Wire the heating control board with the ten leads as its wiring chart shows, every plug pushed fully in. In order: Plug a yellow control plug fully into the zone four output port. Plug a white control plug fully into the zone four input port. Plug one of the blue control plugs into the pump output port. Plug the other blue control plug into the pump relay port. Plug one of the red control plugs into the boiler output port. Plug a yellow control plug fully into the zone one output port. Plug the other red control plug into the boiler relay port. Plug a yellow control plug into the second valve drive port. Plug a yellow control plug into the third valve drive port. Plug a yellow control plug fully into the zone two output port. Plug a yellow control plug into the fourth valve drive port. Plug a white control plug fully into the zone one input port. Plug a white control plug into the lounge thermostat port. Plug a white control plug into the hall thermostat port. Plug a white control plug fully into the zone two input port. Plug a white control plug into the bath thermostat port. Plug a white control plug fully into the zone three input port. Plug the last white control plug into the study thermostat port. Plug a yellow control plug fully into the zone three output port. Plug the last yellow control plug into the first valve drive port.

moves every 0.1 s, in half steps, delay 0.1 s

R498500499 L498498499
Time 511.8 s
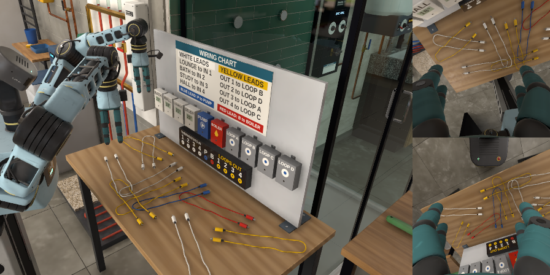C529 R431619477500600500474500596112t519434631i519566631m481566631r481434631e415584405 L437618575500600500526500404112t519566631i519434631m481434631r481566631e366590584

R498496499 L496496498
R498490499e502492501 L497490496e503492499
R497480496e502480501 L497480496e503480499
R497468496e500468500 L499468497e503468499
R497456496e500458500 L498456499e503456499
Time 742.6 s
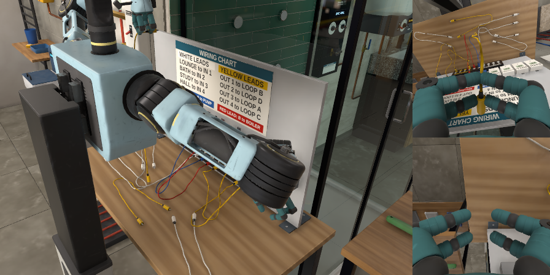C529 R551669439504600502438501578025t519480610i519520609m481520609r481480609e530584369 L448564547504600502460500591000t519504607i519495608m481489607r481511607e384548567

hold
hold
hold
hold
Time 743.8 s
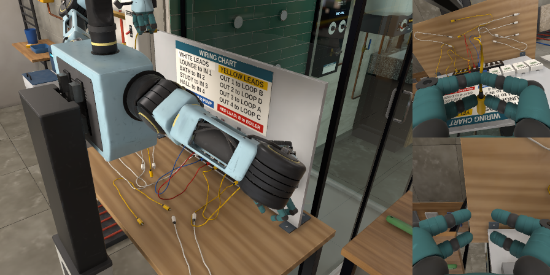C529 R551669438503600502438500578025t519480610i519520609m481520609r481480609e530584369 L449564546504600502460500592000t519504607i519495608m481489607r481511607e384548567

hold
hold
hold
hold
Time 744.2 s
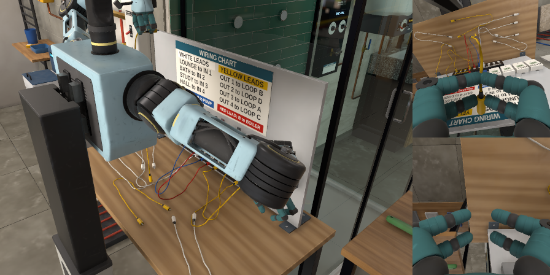C529 R551669438503600502438500578025t519480610i519520609m481520609r481480609e530584369 L449564546504600502460500592000t519504607i519495608m481489607r481511607e384548567

hold
hold
hold
hold
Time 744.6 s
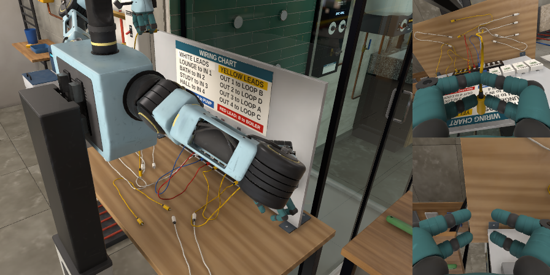C529 R551669438503600502438500578025t519480610i519520609m481520609r481480609e530584369 L449564546504600502460500592000t519504607i519495608m481489607r481511607e384548567

L493500497495498496500
L487502494488496493500
L472506490474490484500
L459508488460486476500
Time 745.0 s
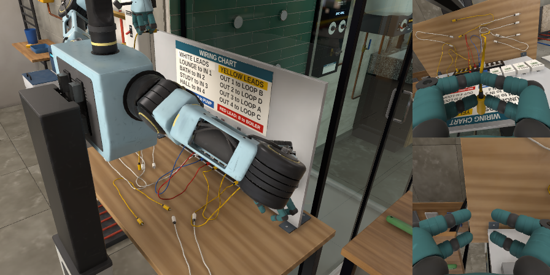C529 R551669438503600502438500578025t519480610i519520609m481520609r481480609e530584369 L449564546505600500459502591000t519504607i519495608m481489607r481511607e383549567

L444512483447480468500
L435516479435476463500
L434528470429476467500
L443538462428480475500
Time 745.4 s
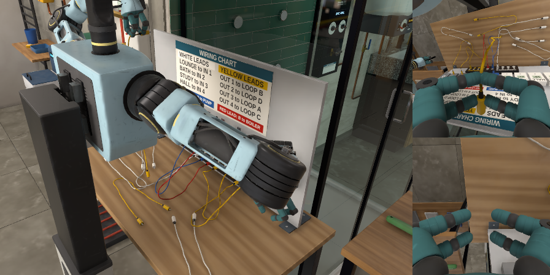C529 R551669438503600503438500578025t519480610i519520609m481520609r481480609e530584369 L442566543522595477453531583000t519504607i519495608m481489607r481511607e371561564

L469554455440492498500
L503566448455506521500
L541572443474518538500
L570570435489524542500
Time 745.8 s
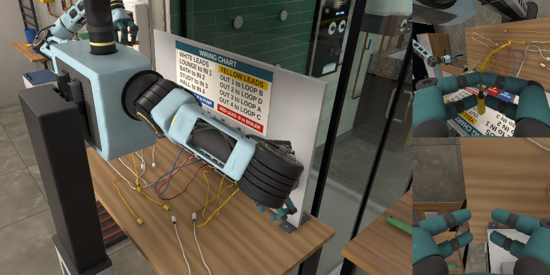C529 R551669438504600502438500578025t519480610i519520609m481520609r481480609e530584369 L436573536530580448451560563000t519504607i519495608m481489607r481511607e359576557

L597560429499518533500
L615548420e615418558
L622536408505502504500e620416545
L622530398507496495500
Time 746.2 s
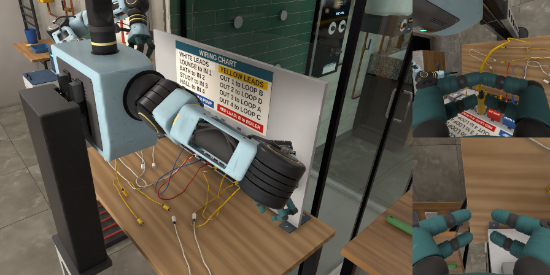C529 R551669438503600502438500578025t519480610i519520609m481520609r481480609e530584369 L449584526508581442446552566000t519504607i519495608m481489607r481511607e373565566

L617528389509492492500
L612534385510492490500e633428509
L601558396517492491500e637434495
L586590415525490494500e637442482
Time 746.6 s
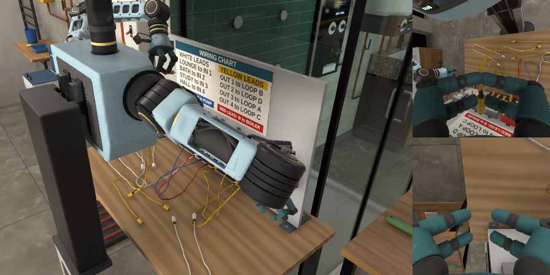C529 R551669438504600502438500578025t519480610i519520609m481520609r481480609e530584369 L468589510510584446445550568000t519504607i519495608m481489607r481511607e394552571

L565622444536490500500e629448473
L542644467542490505500e626458465
L519656479546492506500e626460452
L499660482548494507500e632464437
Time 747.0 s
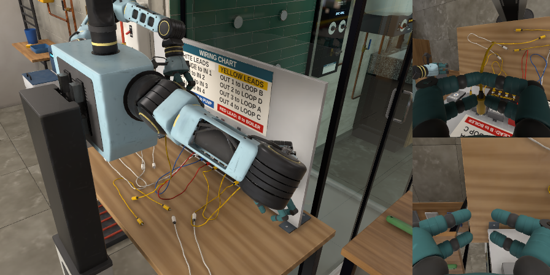C529 R551669438503600502438500578025t519480610i519520609m481520609r481480609e530584369 L481606499511591461442538572000t519504607i519495608m481489607r481511607e416543567

L486660476549496509500
L477660474548496507500
L489658488543496507500
L508654512535498505500e623540417
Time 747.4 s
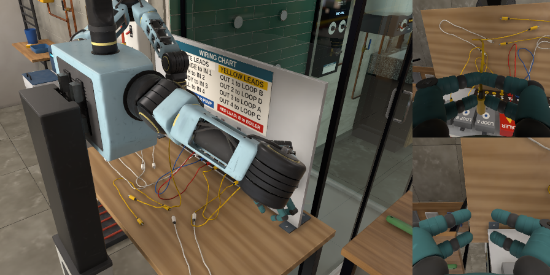C529 R551669438504600502438500578025t519480610i519520609m481520609r481480609e530584369 L481632496505599486438514577000t519504607i519495608m481489607r481511607e438539556

L535642543524500502500e590562449
L556628571
L572616589e523608529
L582608596e499634553
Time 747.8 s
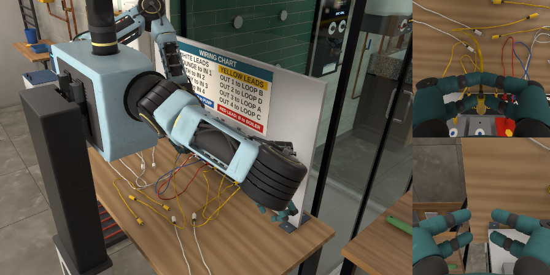C529 R551669437503600503438500578025t519480610i519520609m481520609r481480609e530584369 L485655500502600501437500578000t519504607i519495608m481489607r481511607e455547547

L584608600e478656562
Re499506502 L581610601e473662547
L570620592503500500500e479650519
L556632578
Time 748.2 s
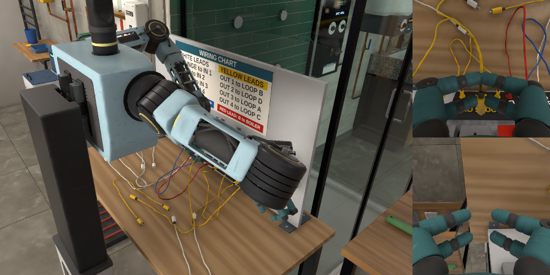C529 R551669438504600503438500578025t519480610i519520609m481520609r481480609e529584369 L498673515502600501438500578000t519504607i519495608m481489607r481511607e454569555

L537644556501502498500e498632470
L525644536501502498500e501624454
L523614529
L527576530501502498500
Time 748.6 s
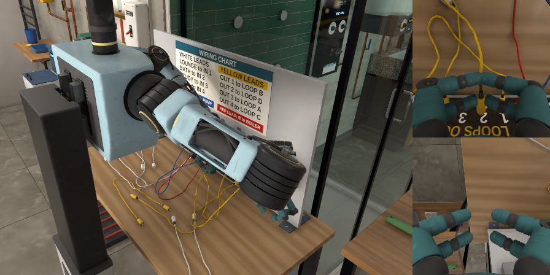C529 R551669438504600503438500578025t519480610i519520609m481520609r481480609e529584368 L506695525501600501438500579000t519504607i519495608m481489607r481511607e453591552

L529540528500502497500
L524518522
L514506514
hold
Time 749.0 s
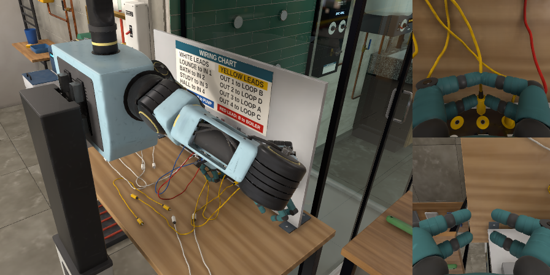C529 R551669438504600503438500578025t519480610i519520609m481520609r481480609e529584368 L510705529501600501439500579000t519504607i519495608m481489607r481511607e454600546

hold
L499498502
hold
hold
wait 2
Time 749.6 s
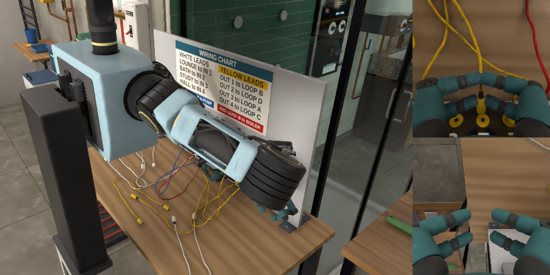C529 R551669438503600503438500578025t519480610i519520609m481520609r481480609e529584368 L512705530501600501439500579000t519504607i519495608m481489607r481511607e454601545

L499498502
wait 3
L498498506
L500496510
L501496511500500503500
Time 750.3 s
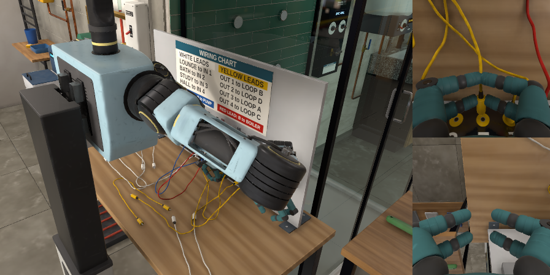C529 R551669438503600503438500578025t519480610i519520609m481520609r481480609e529584368 L512705530501600501439500579000t519504607i519495608m481489607r481511607e454601545

L504496511
L507498508
L507498508
L507498508
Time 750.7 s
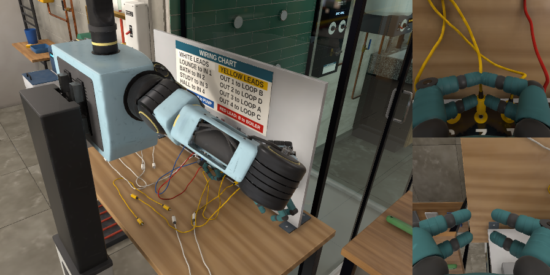C529 R551669438503600503438500578025t519480610i519520609m481520609r481480609e529584368 L513705532500600501439499579000t519504607i519495608m481489607r481511607e454601544

L507498508
L510498510
L511500512
L516500515
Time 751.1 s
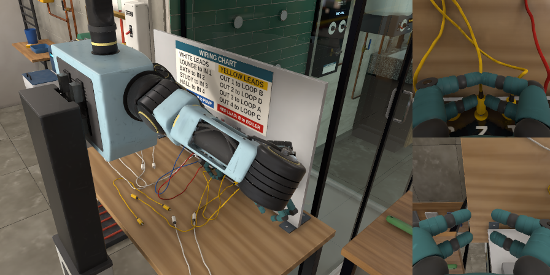C529 R551669437504600503438500578025t519480610i519520609m481520609r481480609e529584369 L514704532500600501439499579000t519504607i519495608m481489607r481511607e455602543

L517500517500500497500
L515498517
L510498513
L501498506
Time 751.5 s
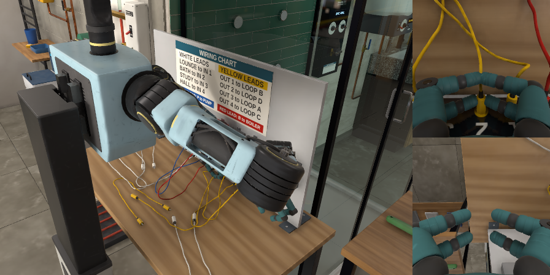C529 R551669437504600503438500578025t519480610i519520609m481520609r481480609e529585369 L515705534501600501439500579000t519504607i519495608m481489607r481511607e455603541

L496498502
L494500501
hold
hold
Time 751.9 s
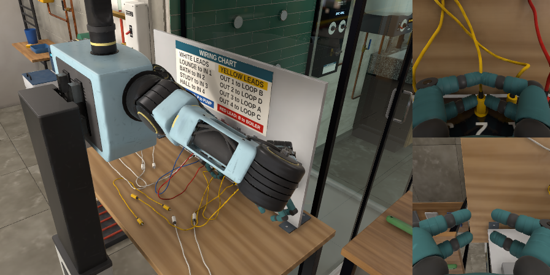C529 R551669438503600503438500578025t519480610i519520609m481520609r481480609e529585369 L515705534501600501439500579000t519504607i519495608m481489607r481511607e455602543

hold
Lt500489490i500517483r500483485
Lt500495494i500511489m500512490r500488490
Lt500506500i500497498m500501498r500499498
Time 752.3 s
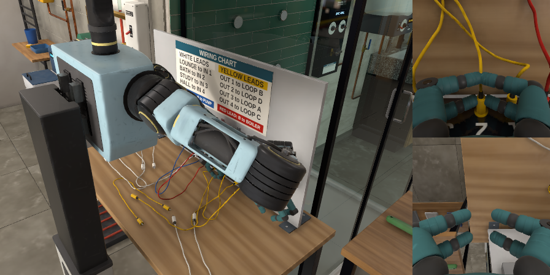C529 R551669437503600503438500578025t519480610i519520609m481520609r481480609e529584369 L515705534501600501439500579000t519504607i519495608m481489607r481511607e455602543

Lt500512501i500487501m500493501r500508501
Lt500514502i500484502m500491502r500509502
Lt500512502i500486502m500491502r500509502
Lt500506501i500494501m500495502r500504502
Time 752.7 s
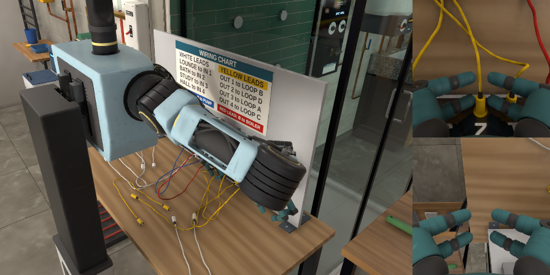C529 R551669438503600503438500578025t519480610i519520609m481520609r481480609e529584369 L515705534501600501439500579018t519517609i519483609m481482608r481518608e455602543

L497498500t500501500m500499500r500503501
Li500501500m500501500
Lr500502501
Lr500502501
L494492498
L489482494501500498500
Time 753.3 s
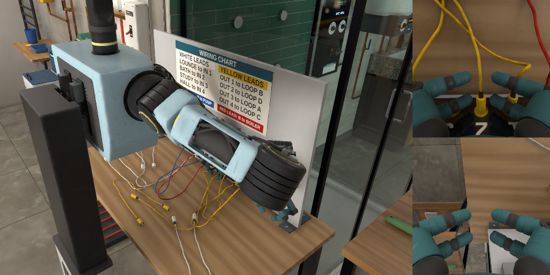C529 R551669438503600503438500578025t519480610i519520609m481520609r481480609e529584369 L515704534501600501439500579024t519520609i519480609m481480609r481520609e455602543

L479464488e494462533
L464448481502500497500r500499500
L434430473502500497500
L404420472
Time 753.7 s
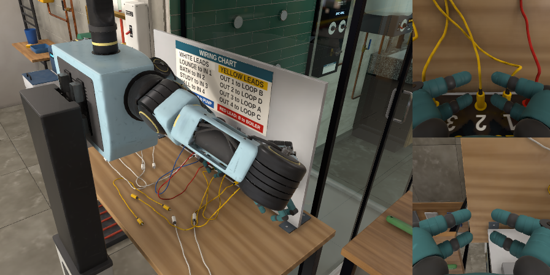C529 R551669438503600503438500578025t519480610i519520609m481520609r481480609e529584369 L512699532502600503439499579024t519520609i519480609m481480609r481521609e454598547

L381416489
L371422514e406436589
L370434547e387450584
L374446574e362472577
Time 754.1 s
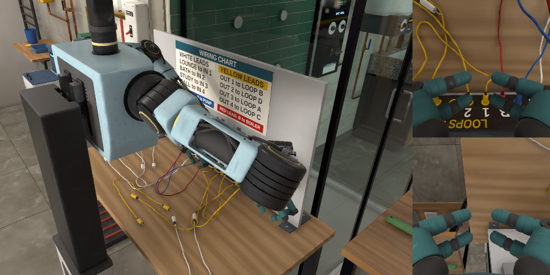C529 R551669438503600503438500578025t519480610i519520609m481520609r481480609e529584368 L495686531504600503439500579024t519520609i519480609m481480609r481520609e445585561

L378454592499498502500
L382458600e342478550
L381460604e337480534
L383460604e335484517
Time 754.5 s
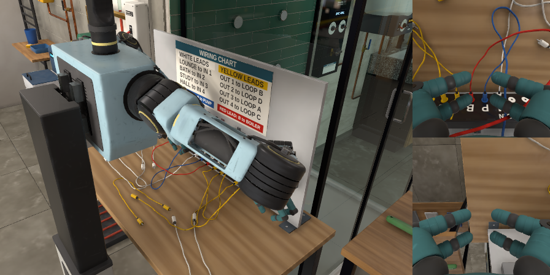C529 R551669438503600503438500578025t519480610i519520609m481520609r481480609e529584368 L476679545504600503439500579024t519520609i519480609m481480609r481520609e422580572

L383460604e331488500
L385460602500498503500
L394466594
L407470582
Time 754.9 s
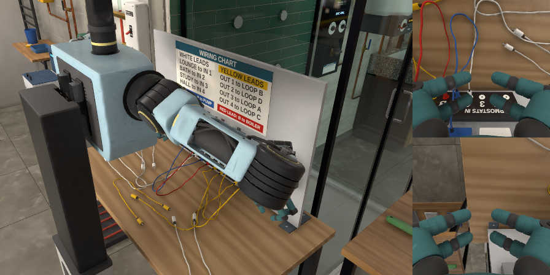C529 R551669438503600503438500578025t519480610i519520609m481520609r481480609e529584368 L458672561504600502438500579024t519520609i519480609m481480609r481520609e395578574

L428478561
L451484542
L471490523
hold
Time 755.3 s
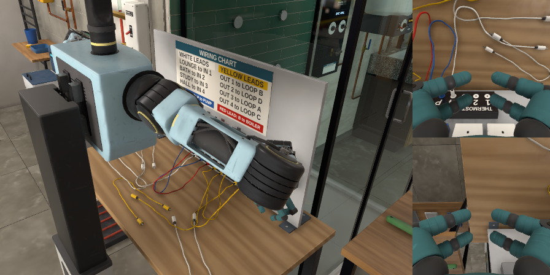C529 R551669438504600502438500578025t519480610i519520609m481520609r481480609e529584369 L447669571503600502438500579024t519520609i519480609m481480609r481520609e379576570

hold
hold
hold
B500503500
B500510500
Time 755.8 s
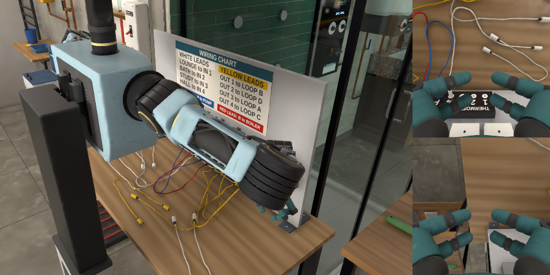C529 R551669438503600502438500578025t519480610i519520609m481520609r481480609e529584369 L446669572503600503438500578024t519520609i519480609m481480609r481520609e378576569

B500521500
B500532499
B500543499
B500551500
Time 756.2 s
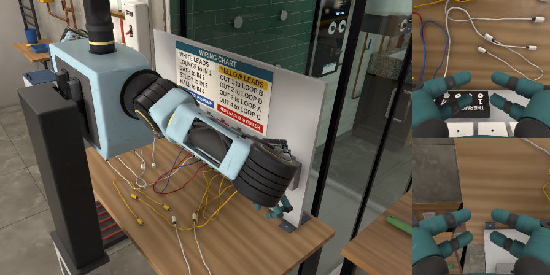C529 R547669443503600503438500578025t519480610i519520609m481520609r481480609e525585374 L442668577502600503438499579024t519520609i519480609m481480609r481520609e373576575

B499558500
B499562499
B500564499
B500564499
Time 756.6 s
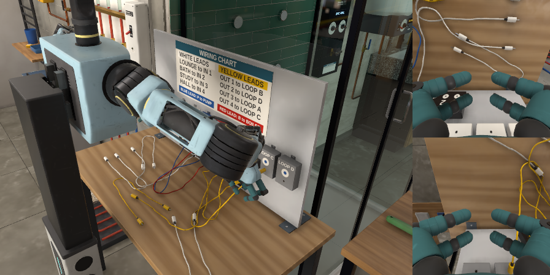C529 R532669461503600502438500578025t519480610i519520609m481520609r481480609e510585392 L427669596503600503438500579024t519520609i519480609m481480609r481520609e359576593

B500562499
B499557499
B500551500
B500543500
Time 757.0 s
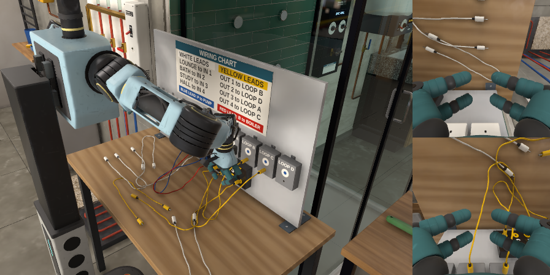C529 R516669481504600502438500579025t519480610i519520609m481520609r481480609e494584411 L412669616503600503438500579024t519520609i519480609m481480609r481520609e343576613

B500533500
B499522500
B500511500
hold
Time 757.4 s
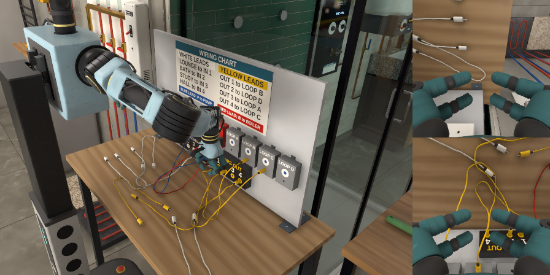C529 R506669493504600502438501579025t519480610i519520609m481520609r481480609e485584423 L402669627503600502438500579024t519520609i519480609m481480609r481520609e334576624

hold
hold
hold
hold
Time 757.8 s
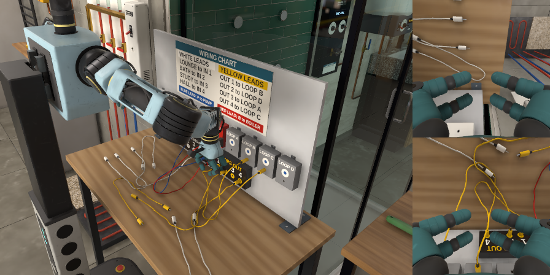C529 R507669492503600503438500579025t519480610i519520609m481520609r481480609e484584423 L403668627503600503438499579024t519520609i519480609m481480609r481520609e334576624

R486502504500494500500
R475506506500484500500
R454518512498466499500
R431526519497448500500
